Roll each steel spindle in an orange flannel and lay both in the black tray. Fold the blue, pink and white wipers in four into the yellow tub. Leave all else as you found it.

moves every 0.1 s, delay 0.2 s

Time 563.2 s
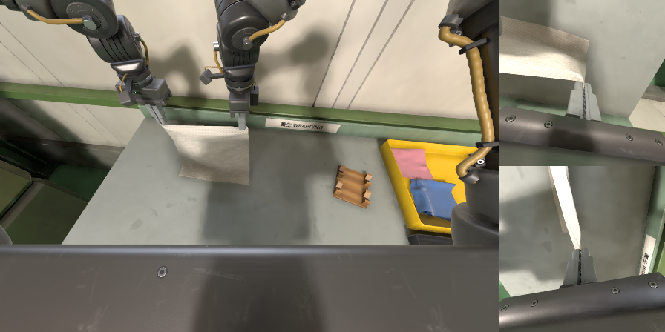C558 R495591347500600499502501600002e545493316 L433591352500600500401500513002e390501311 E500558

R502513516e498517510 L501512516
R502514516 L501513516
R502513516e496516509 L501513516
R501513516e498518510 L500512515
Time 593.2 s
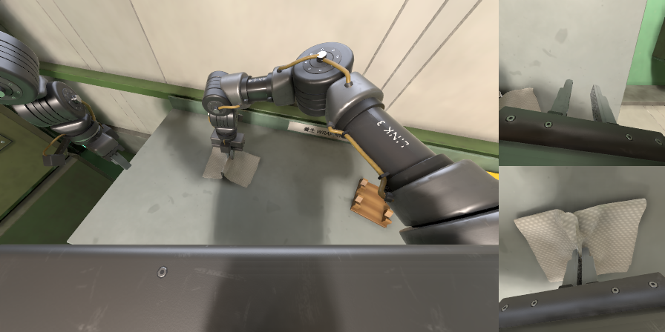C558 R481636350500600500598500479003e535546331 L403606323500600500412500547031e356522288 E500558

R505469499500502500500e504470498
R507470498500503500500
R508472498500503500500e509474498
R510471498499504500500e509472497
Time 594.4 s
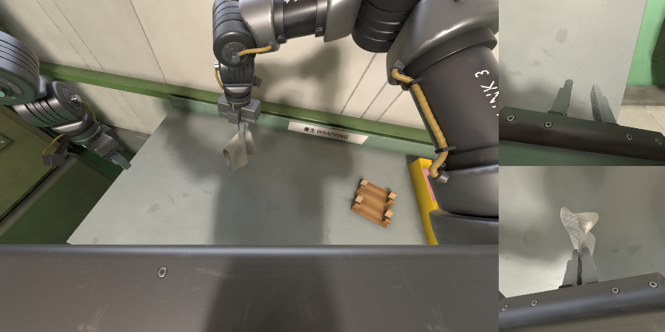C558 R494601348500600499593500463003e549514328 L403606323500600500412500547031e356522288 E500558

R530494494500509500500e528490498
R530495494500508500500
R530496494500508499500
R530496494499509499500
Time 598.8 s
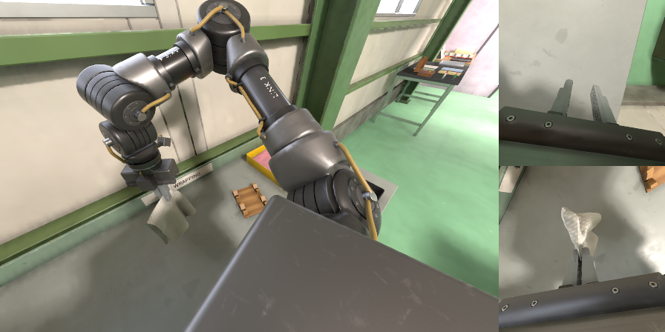C542 R440596326500600500600500510003e487506361 L375611196499600500413500451031e379526138 E442542

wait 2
B500500495
B500500481
R501500501 L500500501 B500500462
B500500450
L501499503 B500500448
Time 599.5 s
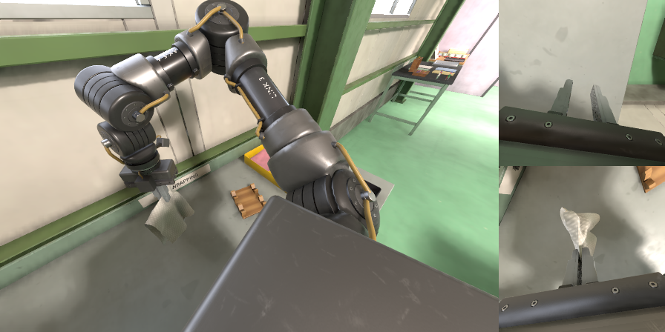C541 R439596326500600500599500510003e487506361 L375611196500600500413500450031e380527138 E442542

L501499502 B500500457
B500500474
hold
R499499497 L499501496
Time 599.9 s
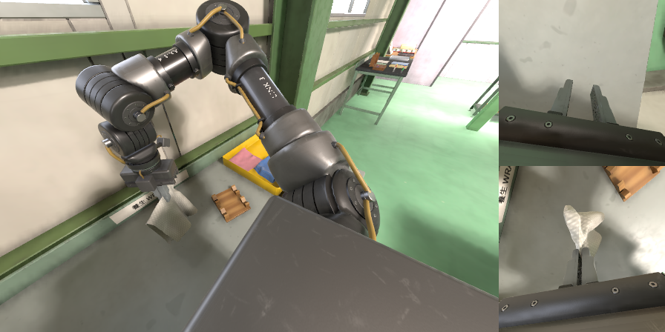C542 R439596326500600499599500510003e487506360 L375611196499600500413499450031e379526137 E442542

hold
R500500500
hold
L501499501
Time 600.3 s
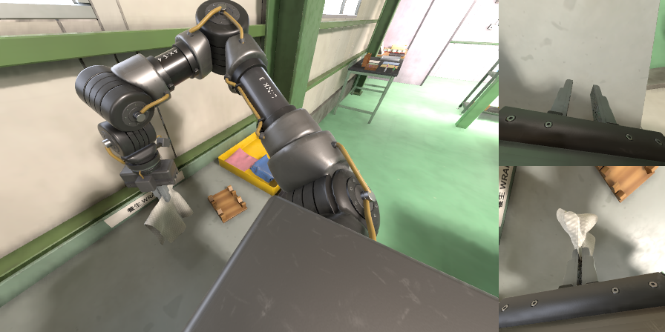C541 R440596326500600500599500510003e487507361 L375611196500600500413500450031e380527138 E442542

hold
hold
hold
hold
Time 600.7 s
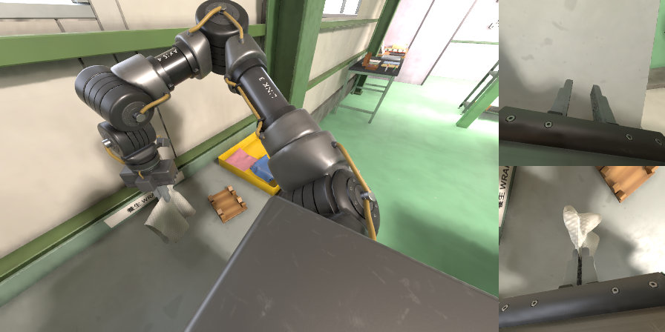C542 R439596326500600500599500510003e487506361 L375611196499600500413500450031e379526138 E442542

hold
hold
hold
hold
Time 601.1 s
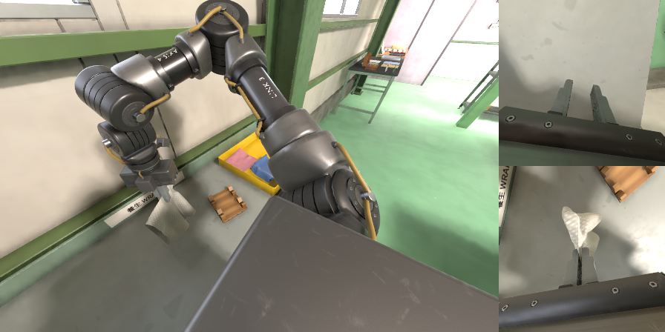C542 R439596326500600500599500510003e487506361 L375611196499600500413500450031e380526138 E442542

hold
hold
hold
hold
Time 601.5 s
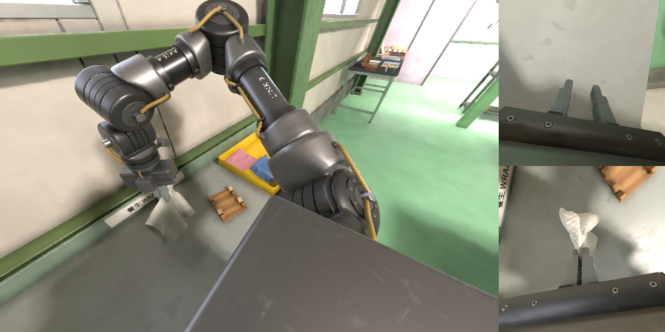C542 R439596326500600500599500510003e487506361 L375611196499600500413500450031e380526138 E442542

hold
hold
hold
hold
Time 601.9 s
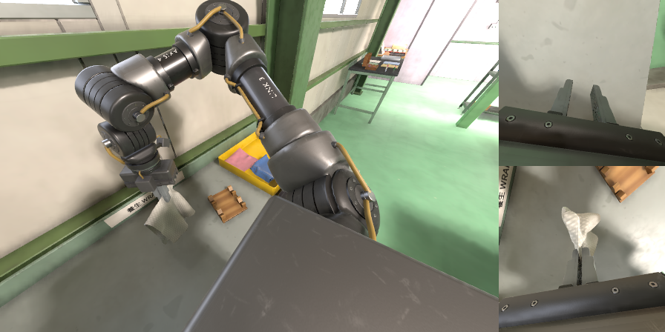C542 R439596326500600500599500510003e487506361 L375611196499600500413500450031e380526138 E442542

hold
hold
hold
hold
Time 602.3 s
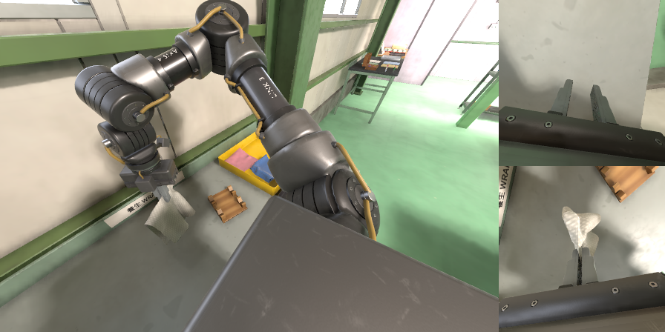C542 R439596326500600500599500510003e487506361 L375611196499600500413500450031e380526138 E442542

hold
hold
hold
hold
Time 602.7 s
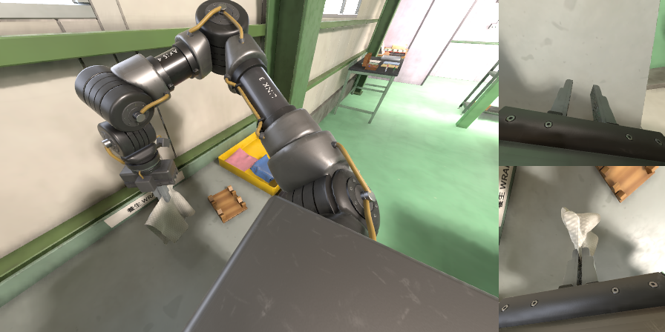C542 R439596326500600500599500510003e487506361 L375611196499600500413500450031e380526138 E442542

hold
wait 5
R503500507500501500500
R507499515500503501500
R511499524501505502500
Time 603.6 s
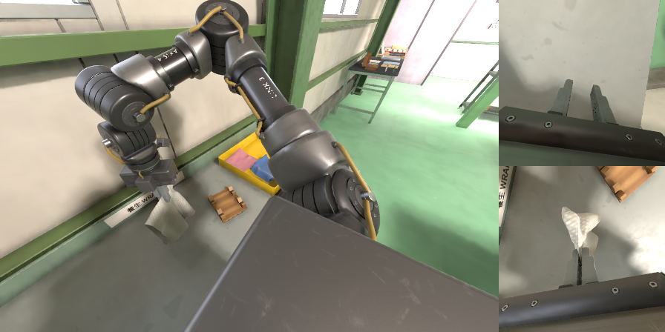C542 R439596326500600500599500510003e487506361 L375611196499600500413500450031e380526138 E442542

R514499530501505502500
R515499532501505502500
R514499532501506502500
R514499532501506501500e526503511
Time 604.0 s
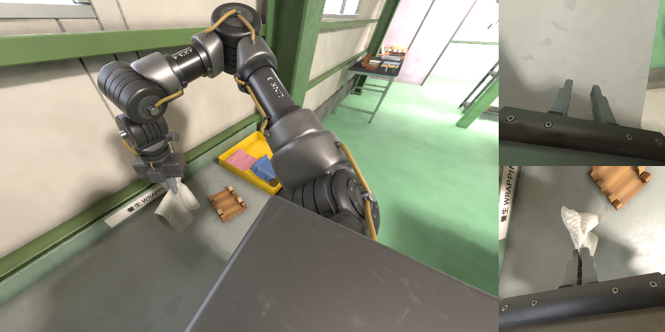C542 R443596335498600500600502505003e495508366 L375611196500600500413500450031e380526138 E442542

R514499532501506501500e527503510
R514499532501506502500e527504510
R514499532501506502500
R514499533501505502500
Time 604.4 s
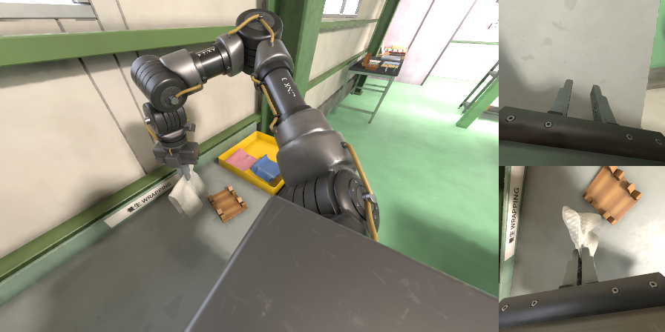C542 R449596349496600502600504497003e506510371 L375611196500600500413500450031e380526138 E442542

R514499533501505502500
R514499532502506502500
R514499532502506502500
R514499532501506502500
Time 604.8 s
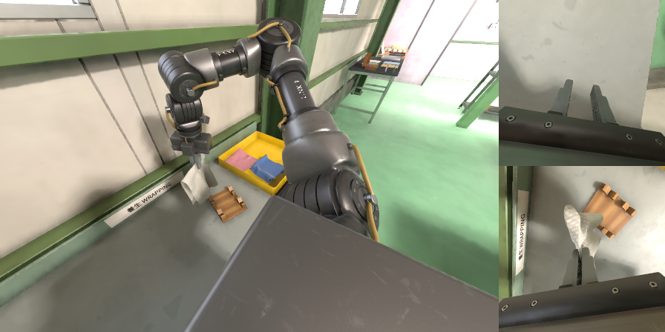C542 R455596362493600503599507489003e518513375 L375611196499600500413500450031e379527138 E442542

R514499532501506502500e521505503
R515499532501506501500
R515499532501506502500
R515499531501505502500
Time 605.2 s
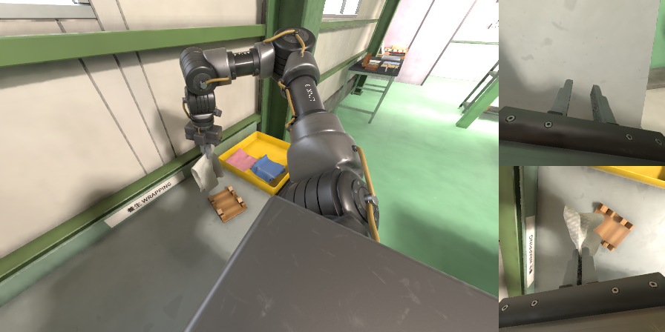C542 R461595376490599505598510481003e527516378 L375611196500600500413500450031e380527138 E442542

R515500531502505502500
R516500531502506503500
R516500531501506503500
R517499531501505503500
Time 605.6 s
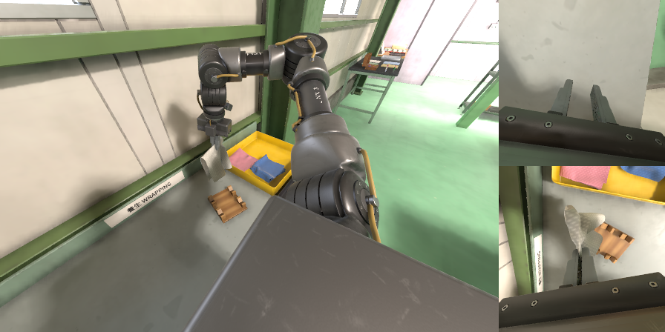C542 R467595389488599507596513474003e535520379 L375611196499600500413500450031e379526138 E442542

R517500530501505503500e517507500
R517500529502505503500e518506499
R517500529502505504500e518507499
R518500530501505504500
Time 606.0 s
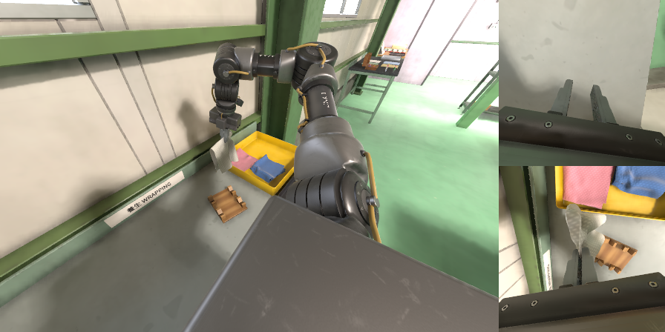C542 R475595402484598509593518467003e543524379 L375611196499600500413500450031e380526138 E442542

R518500531501505503500
R518500531502505503500
R517500530502505503500
R518501529501505504500
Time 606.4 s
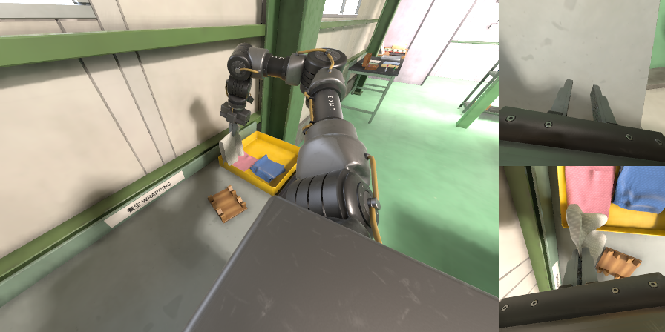C542 R482595415480597512589523461003e549527379 L375611196499600500413500450031e379526138 E442542

R518502530501505504500
R518503530502505503500
R517504530502504503500
R517506530502504503500
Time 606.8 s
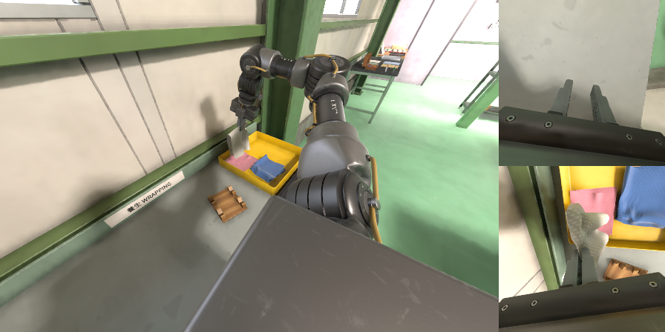C542 R490595427476596515585528455003e553531379 L375611196499600500413500450031e380526138 E442542

R518507529501503503500
R518508529501503503500
R517510529501503503500
R517510528502503503500e493510504
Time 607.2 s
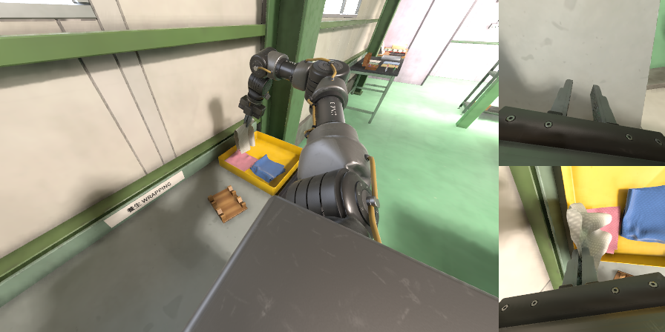C542 R497598440473595518581533451003e554533380 L375611196499600500413500450031e380526138 E442542

R517510529502503504500e489512505
R517510529501503503500e483510505
R516510528501503503500
R515510526501503503500
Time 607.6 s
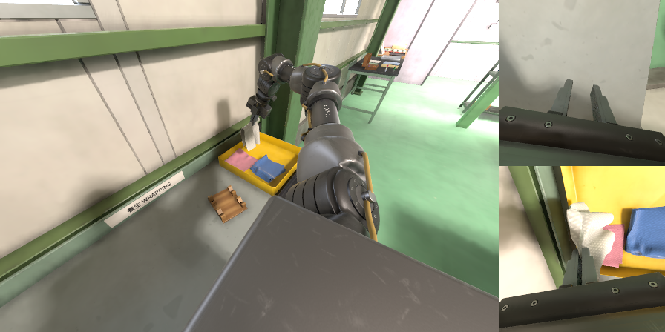C542 R504602452469593520577537449003e550537381 L375611196499600500413500450031e380527138 E442542

R514509523501502503500
R511506519501502502500
R508503514
R505501508501501500500
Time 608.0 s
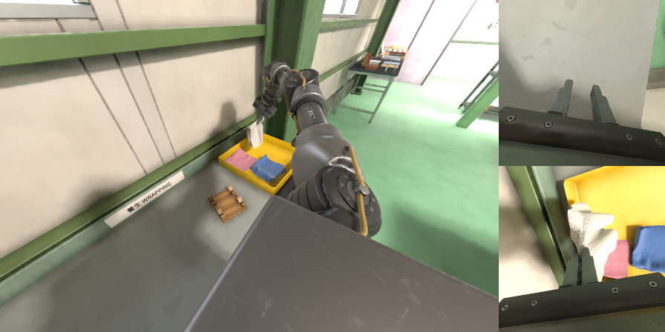C542 R511607463466591522574541447003e538540383 L375611196499600500413500450031e380526138 E442542

hold
hold
hold
hold
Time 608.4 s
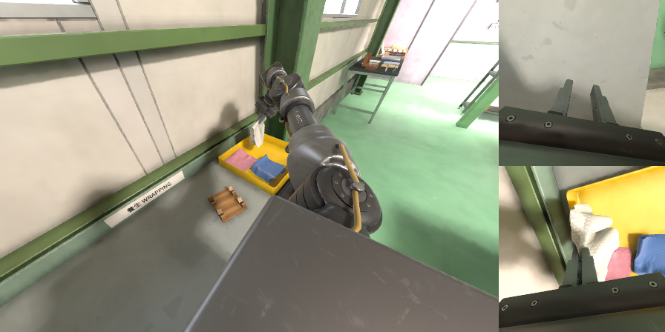C542 R513608466466591523573542446003e532544384 L375611196499600500413500450031e380526138 E442542

hold
R500500500500500501500
hold
hold
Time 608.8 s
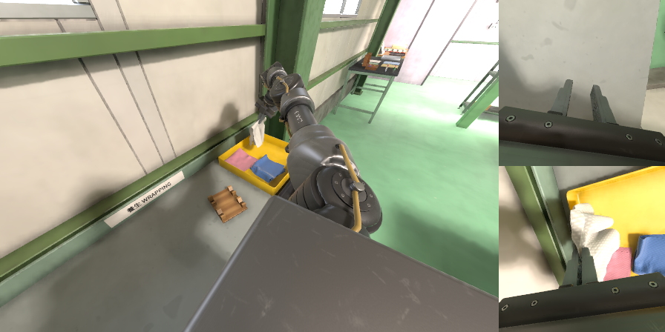C542 R513608466466591524573542446003e532543384 L375611196499600500413500450031e380526138 E442542

hold
hold
hold
hold
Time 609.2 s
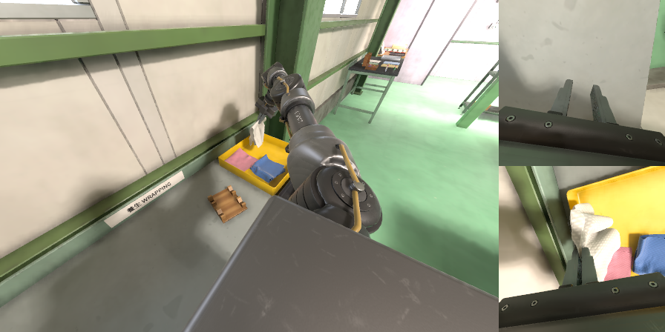C542 R513608466465591523573542446003e532544384 L375611196499600500413500450031e379526138 E442542

hold
hold
hold
hold
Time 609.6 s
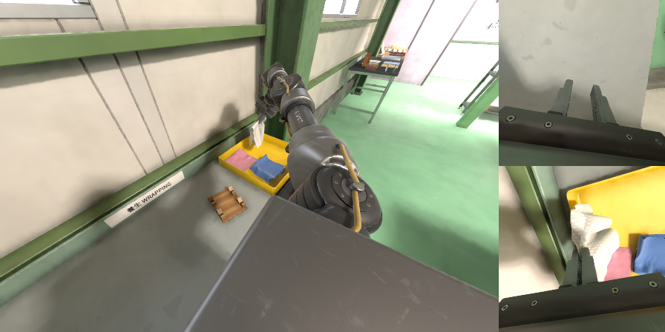C542 R513608466465591523573542446003e532544384 L375611196499600500413500450031e379526138 E442542

hold
hold
hold
hold
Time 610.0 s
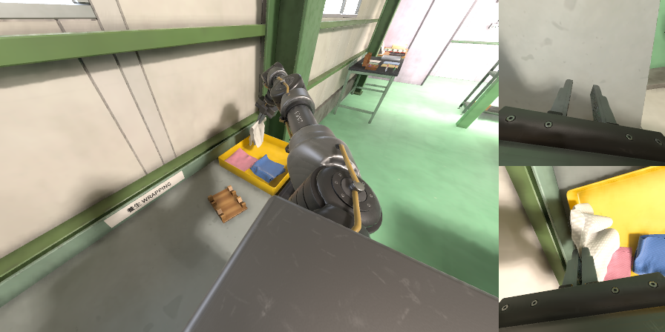C542 R513608466465591523573542446003e532544384 L375611196499600500413500450031e380526138 E442542

hold
hold
R498503501
R496507503501500501500
